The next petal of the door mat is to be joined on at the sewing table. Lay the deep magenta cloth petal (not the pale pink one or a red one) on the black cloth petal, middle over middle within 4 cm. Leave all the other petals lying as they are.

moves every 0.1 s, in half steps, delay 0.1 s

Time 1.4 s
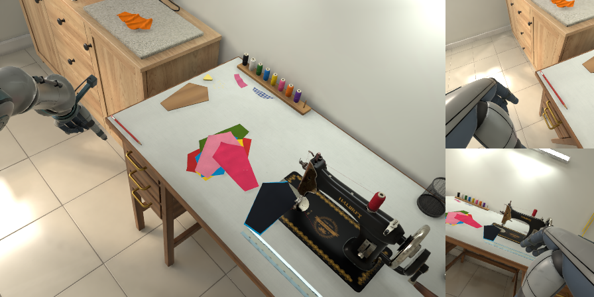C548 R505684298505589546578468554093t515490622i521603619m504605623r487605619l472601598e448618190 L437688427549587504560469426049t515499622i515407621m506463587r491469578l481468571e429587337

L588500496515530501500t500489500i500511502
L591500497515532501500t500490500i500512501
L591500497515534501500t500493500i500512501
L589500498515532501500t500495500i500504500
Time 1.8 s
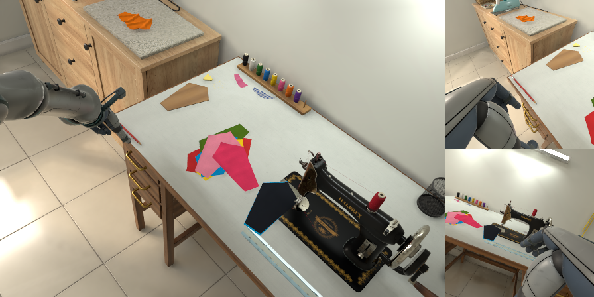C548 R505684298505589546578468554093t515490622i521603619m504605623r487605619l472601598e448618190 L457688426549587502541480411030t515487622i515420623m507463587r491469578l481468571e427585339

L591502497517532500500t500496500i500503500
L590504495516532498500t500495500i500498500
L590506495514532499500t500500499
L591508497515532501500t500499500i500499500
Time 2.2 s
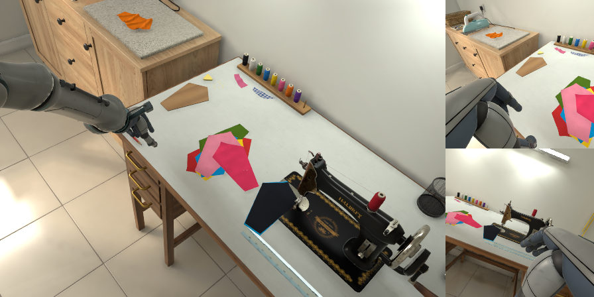C548 R504684298505589546578468554093t515490622i521603619m504605623r487605619l472601598e448618190 L477689425549587501518491402024t515482622i515421623m507463587r491469578l481468571e425584350

L589510498515532501500t500499500i500499500
L589512498515532501500t500498500
L589516498514532499500t500498500
L588518496514532499500
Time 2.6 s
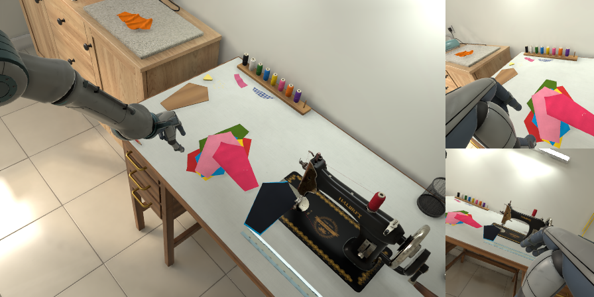C548 R505684298505589546578468554093t515490622i521603619m504605623r487605619l472601598e448618190 L497691425548588499493503400024t515481622i515420623m507463587r491469578l481468571e429588361

L587522496517532500500
L587528496517532500500t500495499i500501500m500501499r500500499l501500499
L583532498515532501500t501483496i501514500m500502496r500501496l501501497
L583538498515532501500t500501500i500499500m499500500r500500499l501500500
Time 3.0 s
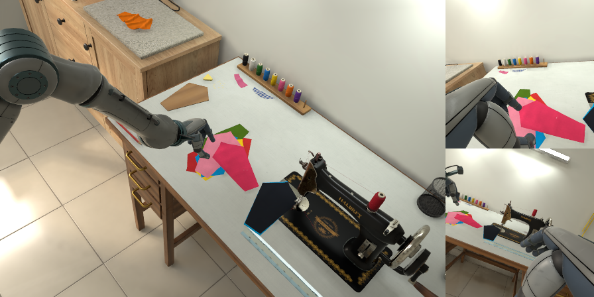C548 R505684298505589546578468554093t515490622i521603619m504605623r487605619l472601598e448618190 L517697424547588498469515406016t515475621i515423623m507464586r491469577l482468570e436597371

L577544498515532501500t500505501i500498500m500499501r500500501
L572552498515532501500i499497500m500499502
L559554498513528499500
L545554500511524500500
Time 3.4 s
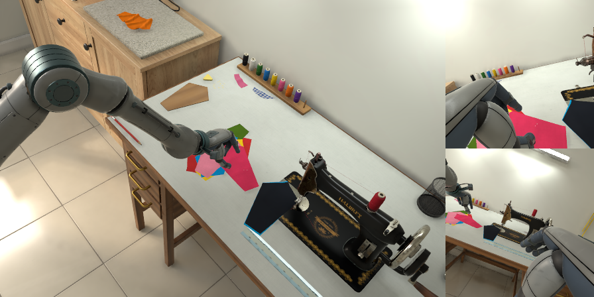C548 R505684298505589546578468554093t515490622i521603619m504605623r487605619l472601598e448618190 L532707423546589497449524417021t515480622i515424623m506464587r491469578l482468570e443610381

L526538501508516499500
L509518501504508499500
L500504500
hold
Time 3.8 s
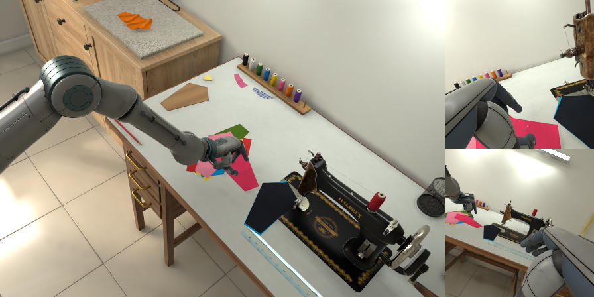C548 R505684298505589546578468554093t515490622i521603619m504605623r487605619l472601598e448618190 L536712424546589497443527423021t515480622i515425623m506464587r491469579l482468570e444616385

hold
hold
hold
L500502500
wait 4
L507510497497504510500
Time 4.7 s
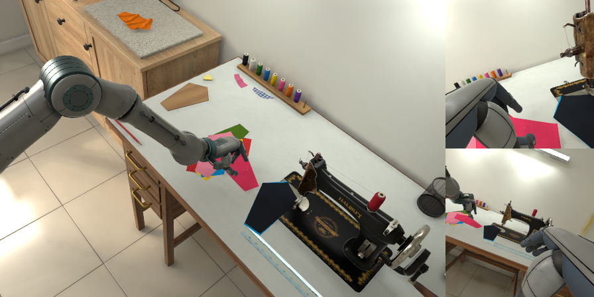C548 R505684298505589546578468554093t515490622i521603619m504605623r487605619l472601598e448618190 L536712423546589497443527423021t515480622i515425623m506464587r491469579l482468570e444616385

L515522494493506520500
L519526495490508523500
L518528495490508523500
L516528498492508524500
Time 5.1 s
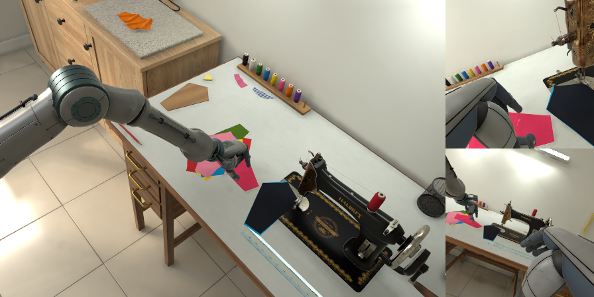C548 R505684298505589546578468554093t515490622i521603619m504605623r487605619l472601598e448618190 L539718422531594488435512425021t515480622i515425623m506464587r491469579l482468570e449620381

L519526499492508524500
L518524502492508523500
L514524503492506518500
L509524507495504510500
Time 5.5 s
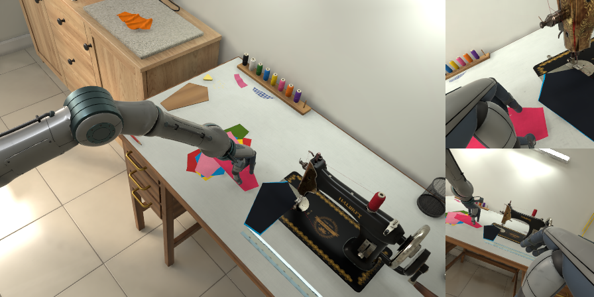C548 R505684298505589546578468554093t515490622i521603619m504605623r487605619l472601598e448618190 L542724422514597481430496428021t515480622i515425623m506464587r491469579l482468570e454630378

L508522510
L505520507
L501518502
L497518499
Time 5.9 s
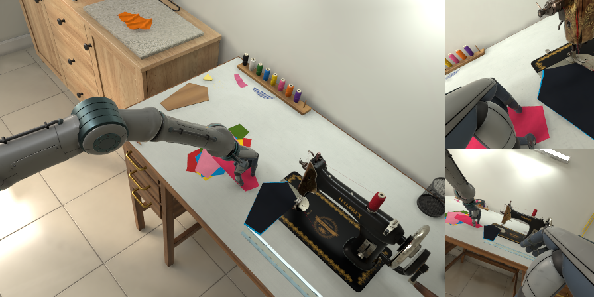C548 R504684297505589546578468554093t515490622i521603619m504605623r487605619l472601598e448618190 L543726423514597481430496429020t515480622i515426623m506464587r491469579l482468570e455635379

hold
hold
Lt500497500i501502500
Lt500487500i501510499
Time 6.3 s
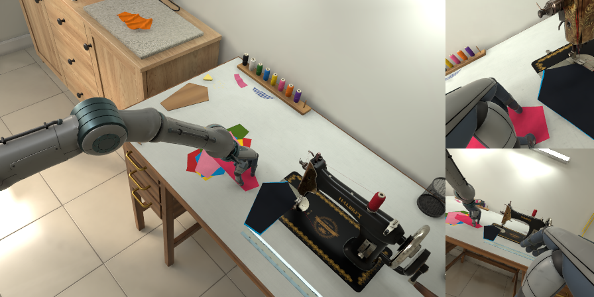C548 R504684297505589546578468554093t515490622i521603619m504605623r487605619l472601598e448618190 L544726423514597481430496429019t515480622i515427623m506464587r491469579l482468570e455635379

Li501513499
Lt500488500i501514498
Lt500497499i500503500r500500499
Lt501483494i502514497m500501497r500501497l501500498
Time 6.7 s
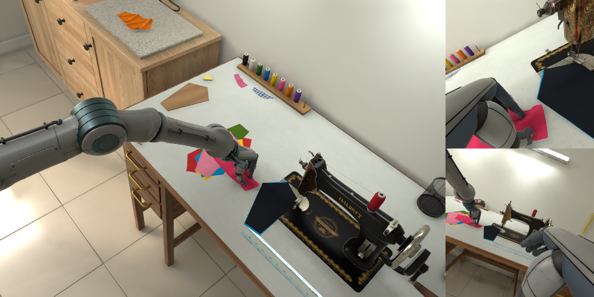C548 R504684297505589546578468554093t515490622i521603619m504605623r487605619l472601598e448618190 L543727423513597480430495429003t516469622i516440622m506464587r491469578l482468570e455635379

Lt503472486i505526490m500502496r500501496l501501496
Lt504465482i507534484m500502496r500501496l502501496
Lt503472487m500502496r500501496l502501496
Lt502479492i504520491m500502496r500501496l502500496
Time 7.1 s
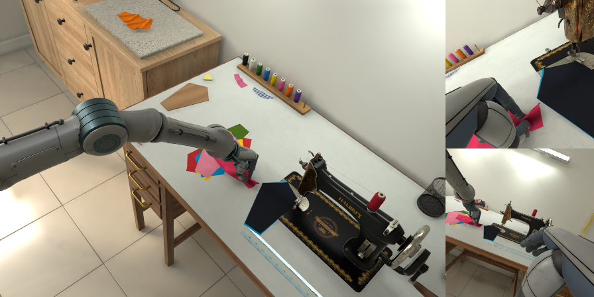C548 R504684297505589546578468554093t515490622i521603619m504605623r487605619l472601598e448618190 L543727423513597480430495429000t517460619i517447620m506466582r492470575l483469566e455635379

Lt501484495i503515494m500501496r500501496l501501496
Lt500490497i502511496m500501496r500501496l501501496
Lt499493499i501508497m500501496r500501496l501501496
Lt499496500i500506498m501501496r500501496
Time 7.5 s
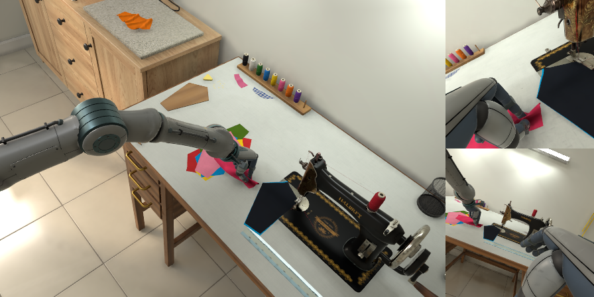C548 R504684297505589546578468554093t515490622i521603619m504605623r487605619l472601598e448618190 L543727423513597480430495429000t517459620i517444621m506467578r492471570l484470561e455635379

L500510500t499497500i500505498m501501496r500501496l500499499
L501494502t499498500i501504499m500500497r500500497l500499501
L503474501502502499500m500500499r500499499l500499502
L506454500506508493500t500496499i501506499r500499499
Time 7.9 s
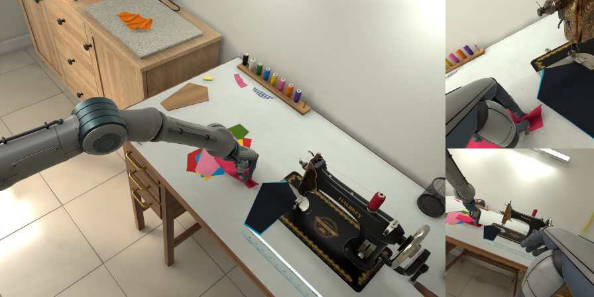C548 R505684298505589546578468554093t515490622i521603619m504605623r487605619l472601598e448618190 L544725423513597481429495429000t516459621i517444621m507467575r492472568l483469559e455633379

L508444499508514486500t499498499i500504499m500500501l500500503
L514440499508518482500m500500502r500499500
L522440500511522479500t499498500m500499503r500499501l500500503
L530442501511522479500i500502499m500499504r499499502l500499504
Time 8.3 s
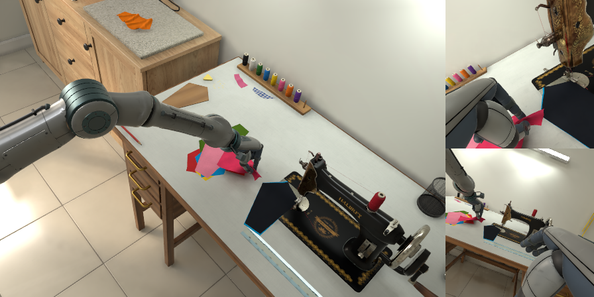C548 R504684298505589546578468554093t515490622i521603619m504605623r487605619l472601598e448618190 L547712423523596486421510439000t516460621i517445621m507467576r492470569l483469561e449625385

L535442501511522479500t499498500i500501500m500499504r499500502l500499504
L537444501511522479500m500499504r499500502l500499504
L537444503511522479500t500499500m500499505r500500502l500499504
L537446503511522479500r500500502
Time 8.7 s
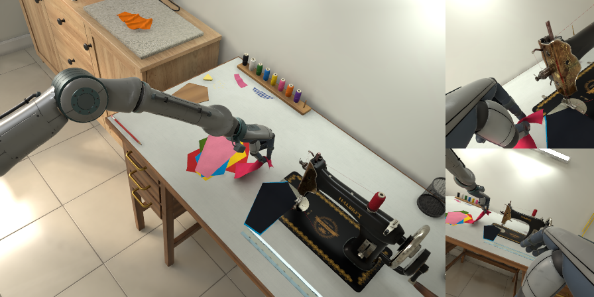C548 R504684298505589546578468554093t515490622i521603619m504605623r487605619l472601598e448618190 L557698424537592489415530457000t516460622i517445621m507466580r491470574l482469566e443627393

L536446503511520479500m500499504
L525452503510516481500m500499504r500500501l501500502
L513462501507514484500l501500502
L504480500r500499501
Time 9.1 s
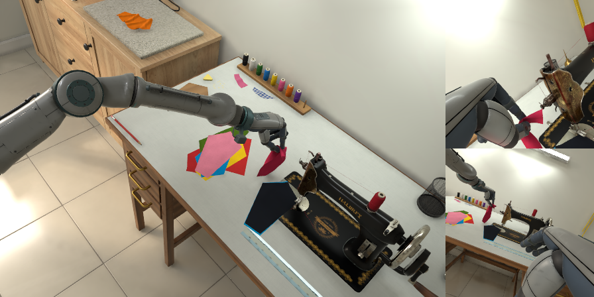C548 R505684298505589546578468554093t515490622i521603619m504605623r487605619l472601598e448618190 L562688424547588491415543470000t516460622i517445621m507465582r492470576l482469568e439633399

hold
Lm500499502
Ll500499501
hold
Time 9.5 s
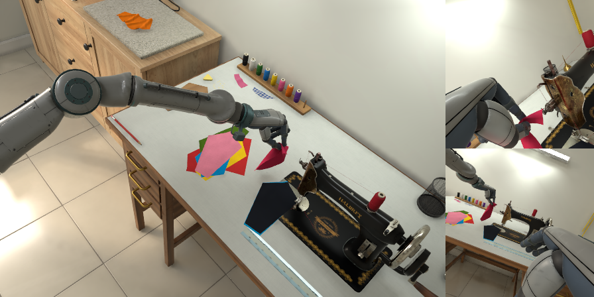C548 R505684298505589546578468554093t515490622i521603619m504605623r487605619l472601598e448618190 L562688424547588490415543470000t516460622i517445621m507464583r492469576l482468568e439633399

L500500500m500500502
hold
hold
hold
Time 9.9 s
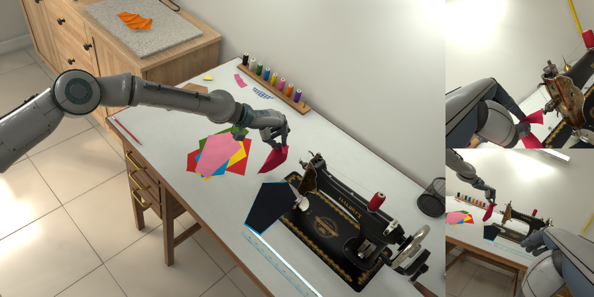C548 R505684298505589546578468554093t515490622i521603619m504605623r487605619l472601598e448618190 L562688424547588490415543470000t516461622i517445621m507464584r492469577l482468569e439633399

hold
hold
L499516486497502503500
L497534471493504509500
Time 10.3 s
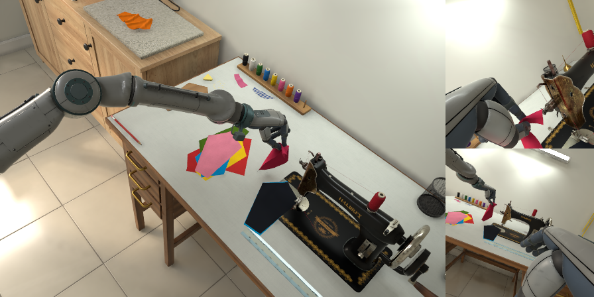C548 R504684298505589546578468554093t515490622i521603619m504605623r487605619l472601598e448618190 L562689423546588489414541470000t516461622i517445621m507464585r492469577l482468569e439634399

L497550458491506514500
L496558450489506517500
L496564446488506518500
L496564446486506518500
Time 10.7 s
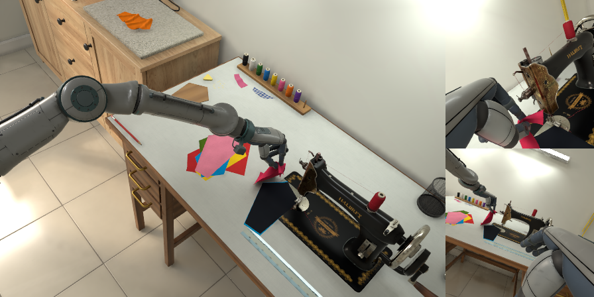C548 R505684298505589546578468554093t515490622i521603619m504605623r487605619l472601598e448618190 L560702412535592480409528471000t516461622i517445621m507464585r492469577l482468569e443635396

L496562446486508518500
L496562446488508518500
L495562444488506518500
L495560444488506518500
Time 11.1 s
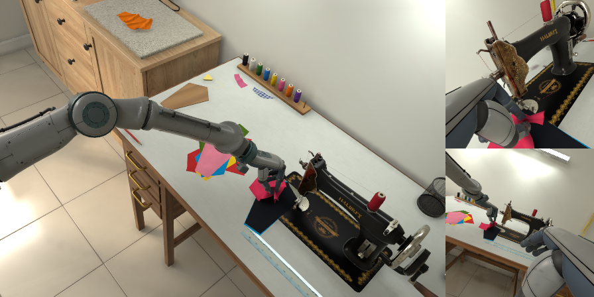C548 R505684298505589546578468554093t515490622i521603619m504605623r487605619l472601598e448618190 L559715400521593469404513473000t516461622i517445621m507464585r492469577l482468569e449641391

L496552450489506515500
L497540458492506512500
L497526469493504509500
L498516477496502506500
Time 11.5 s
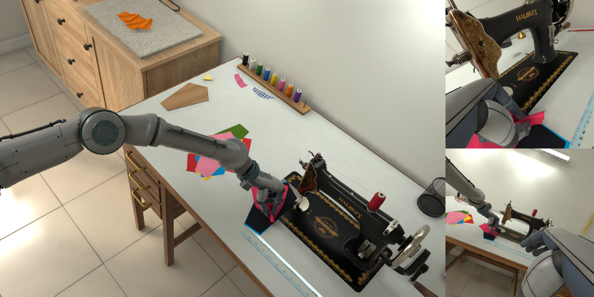C548 R505684298505589546578468554093t515490622i521603619m504605623r487605619l472601598e448618190 L558725390510592461403501477000t516461622i517445621m507464585r492469577l482468569e452647386

L498508490
hold
L500500500
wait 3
L500498500
L501498502
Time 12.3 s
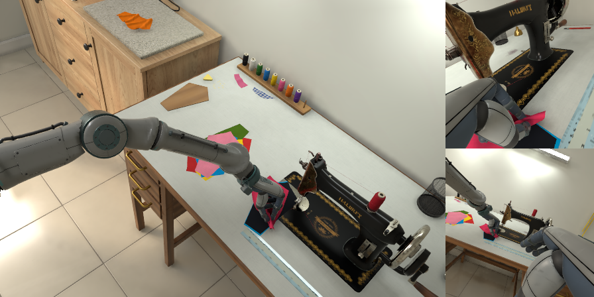C548 R505684298505589546578468554093t515490622i521603619m504605623r487605619l472601598e448618190 L558726388509592461403500477000t516461622i517445621m507464585r492469577l482468569e453647386

hold
hold
hold
Lt499501500i500498501r500501500l500500501
Lt499509500i499490502m500500501r500500501
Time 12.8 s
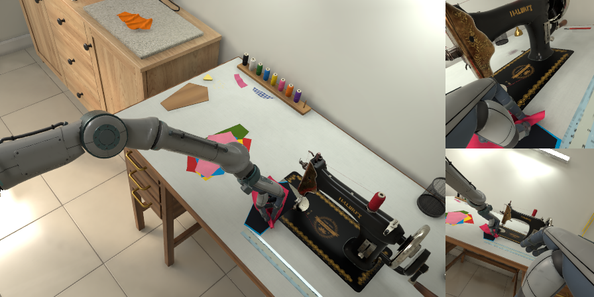C548 R505684298505589546578468554093t515490622i521603619m504605623r487605619l472601598e448618190 L558726389509592461403500477000t516461622i517445621m507464585r492469577l482468569e453647386

Lt499518500i498481502l500500502
Lt499520500i498480502m500499502
Lt500514500
hold
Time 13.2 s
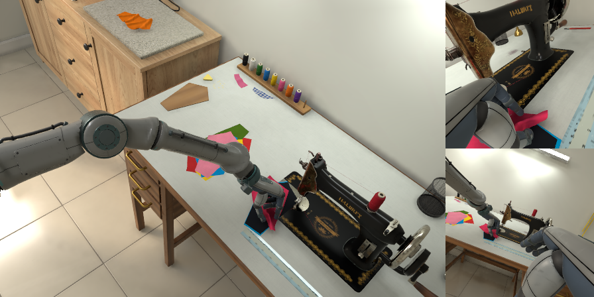C548 R505684298505589546578468554093t515490622i521603619m504605623r487605619l472601598e448618190 L558726389509592461403500477018t515478622i515426623m507464586r492469578l482468570e453647386

hold
hold
hold
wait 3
L500492500
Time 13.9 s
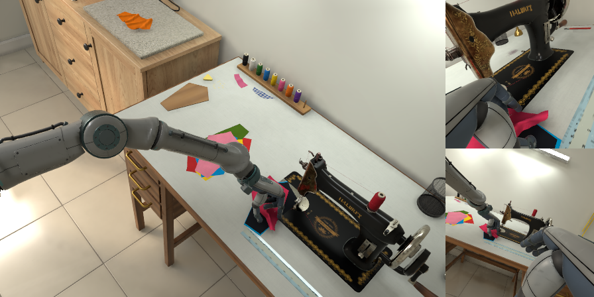C548 R505684298505589546578468554093t515490622i521603619m504605623r487605619l472601598e448618190 L558725389509592461403500477024t515482622i515423623m507463587r492469578l482468570e453647386

L499480498
L497464497501498497500
L491450493502496493500
L480434488508494486500
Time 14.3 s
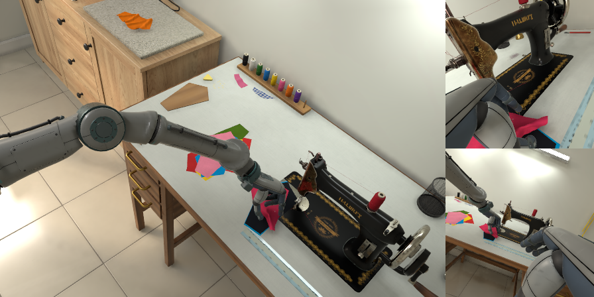C548 R505684298505589546578468554093t515490622i521603619m504605623r487605619l472601598e448618190 L557718388512592462403503476024t515482622i515423623m507463587r492469578l482468570e450639388

L466422479511492479500
L451420468514490475500
L439426459516490475500
L438440457514490475500
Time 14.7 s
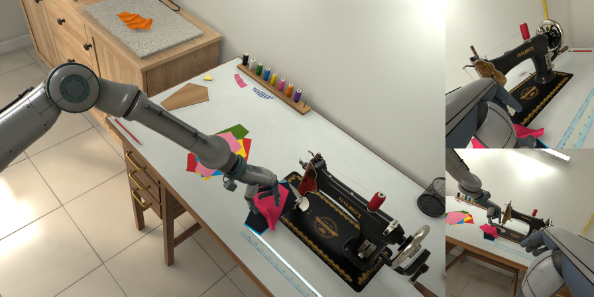C548 R504684298505589546578468554093t515490622i521603619m504605623r487605619l472601598e448618190 L548701382532591473408524470024t515482622i515423623m507463587r492469578l482468570e438617392

L444456462511492479500
L459474473508494486500
L482490488
hold
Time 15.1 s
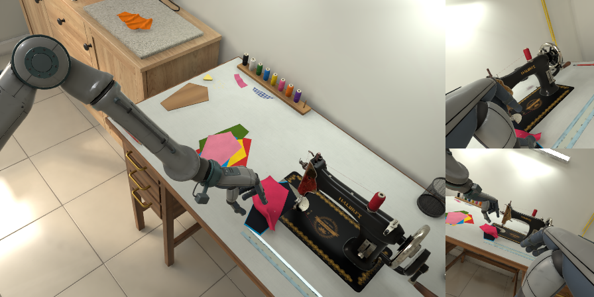C548 R504684298505589546578468554093t515490622i521603619m504605623r487605619l472601598e448618190 L540694377543588481413536467024t515482622i515423623m507463587r492469578l482468570e431608392

L502502499
L500502500500500500500
hold
hold
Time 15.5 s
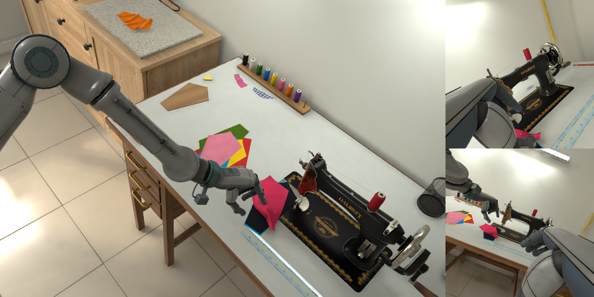C548 R504684298505589546578468554093t515490622i521603619m504605623r487605619l472601598e448618190 L540694377543588481413536467024t515482622i515423623m507463587r492469578l482468570e431608392

hold
hold
hold
hold
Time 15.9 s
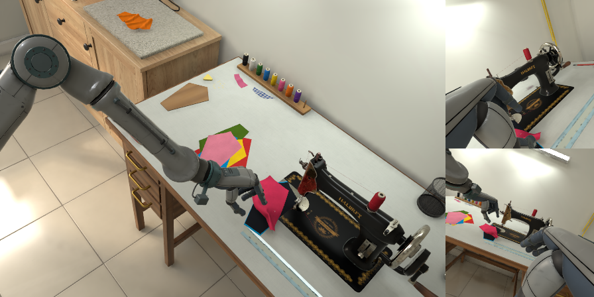C548 R505684298505589546578468554093t515490622i521603619m504605623r487605619l472601598e448618190 L540694377543588481412536467024t515482622i515423623m507463587r492469578l482468570e431608392

hold
hold
hold
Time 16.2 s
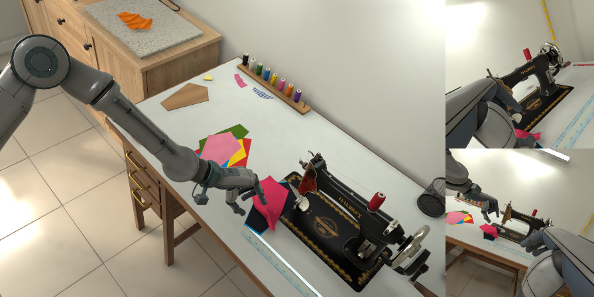C548 R505684298505589546578468554093t515490622i521603619m504605623r487605619l472601598e448618190 L540694377543588481412536467024t515482622i515423623m507463587r492469578l482468570e431608392

hold
hold
hold
hold
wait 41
done
